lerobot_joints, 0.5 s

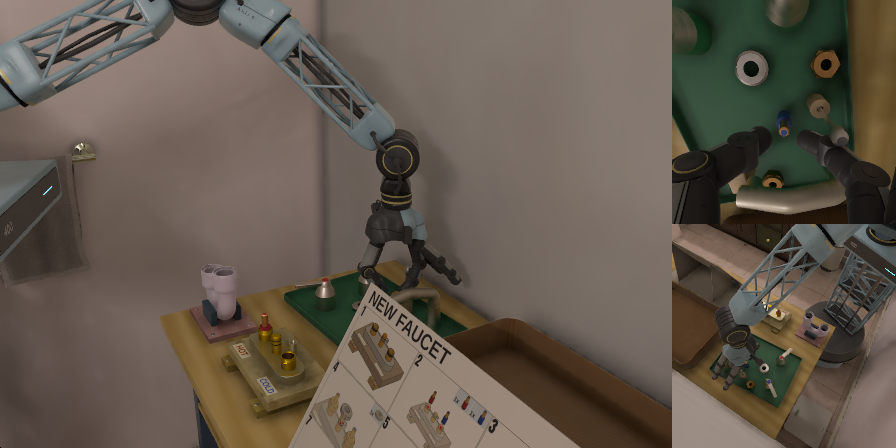R joints -16 59 -21 81 26 46 -24, 842 51 881, -1 1 -100, 98 19 -1, 24, tips 0 -24 175, 30 122 159, 0 23 178, -30 124 157. Torso joints 592. Camera 597 -1047 1453, 11 93 -36, 99 -12 -1
{"j1.pos": -16.4, "j2.pos": 58.9, "j3.pos": -20.8, "j4.pos": 80.5, "j5.pos": 25.8, "j6.pos": 45.7, "j7.pos": -24.3, "grip.pos": 16, "thumb_x.pos": 0.0, "thumb_y.pos": -24.2, "thumb_z.pos": 175.3, "index_x.pos": 30.3, "index_y.pos": 122.1, "index_z.pos": 159.4, "middle_x.pos": 0.0, "middle_y.pos": 22.9, "middle_z.pos": 178.2, "ring_x.pos": -30.3, "ring_y.pos": 124.4, "ring_z.pos": 156.9, "t1.pos": 591.7}

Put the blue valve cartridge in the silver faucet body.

{"j1.pos": -15.7, "j2.pos": 60.9, "j3.pos": -19.9, "j4.pos": 79.9, "j5.pos": 26.1, "j6.pos": 44.1, "j7.pos": -24.5, "grip.pos": 16, "thumb_x.pos": 0.0, "thumb_y.pos": -24.7, "thumb_z.pos": 175.3, "index_x.pos": 30.3, "index_y.pos": 124.7, "index_z.pos": 156.9, "middle_x.pos": 0.0, "middle_y.pos": 22.8, "middle_z.pos": 178.3, "ring_x.pos": -30.3, "ring_y.pos": 124.4, "ring_z.pos": 156.8, "t1.pos": 591.7}
